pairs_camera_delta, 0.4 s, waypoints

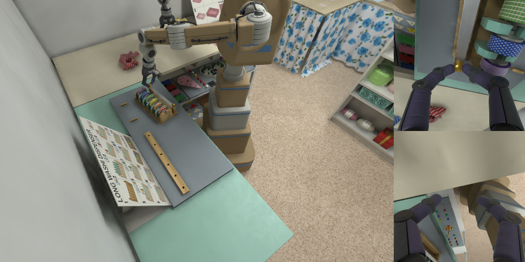R -174 -585 1309, 0 61 79, 95 -26 19, 57, tips 0 -37 146, 0 37 146. L -271 -268 1186, -16 51 84, -56 65 -50, 9, tips 0 12 145, 0 -14 146. Base. Camera 1675, 0 -61 -80

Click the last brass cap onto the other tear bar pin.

R: position x=+1 y=+0 z=+0 rotation rx=+0.1 ry=+0.0 rz=+0.0 grip=+1 thumb thumb_x=+0 thumb_y=+0 thumb_z=+0 index index_x=+0 index_y=+0 index_z=+0 | L: position x=+0 y=+8 z=+11 grip=-9 thumb thumb_x=+0 thumb_y=-18 thumb_z=-9 index index_x=+0 index_y=+28 index_z=-14 | base forward=+0 left=+0 turn_left=+0.0
